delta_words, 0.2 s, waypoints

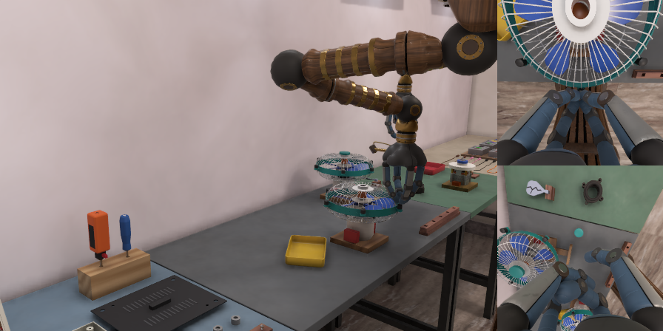R 649 355 2025, -1 100 0, 26 1 -96, 0, tips 0 22 145, 25 0 179, 0 -24 103, -25 0 179. L 488 462 1468, 0 100 -1, -5 1 100, 5, tips 0 11 180, 12 0 180, 0 -13 180, -11 0 179. Base. Camera 653, 0 24 97, 100 0 0

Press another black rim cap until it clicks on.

R right 0t500508488i500500500m500499508r500500500 L down 11 tipaway 0 close 5t500498499i496500498m500503498r505501498
